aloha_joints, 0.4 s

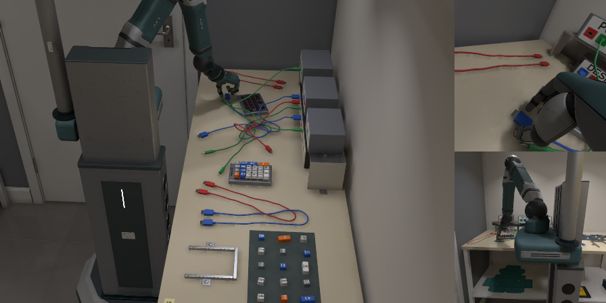R joints 49 34 137 -30 27, 377 -319 21, 28 10 -96, 34 -94 0, 17, tips 15 24 124, 15 69 125, 6 44 74. Torso joints 665. Base. Camera -1554 -421 1184, 80 4 -60, 5 -100 0
[0.853, 0.589, 2.384, -0.532, 0.473, 0.18, 0.015, 0.024, 0.124, 0.015, 0.069, 0.125, 0.006, 0.044, 0.074, 0.665, 0.000, 0.000, 0.000]

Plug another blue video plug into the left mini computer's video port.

[0.853, 0.622, 2.374, -0.556, 0.472, 0.18, 0.015, 0.024, 0.124, 0.015, 0.068, 0.125, 0.006, 0.044, 0.074, 0.665, 0.000, 0.000, 0.000]
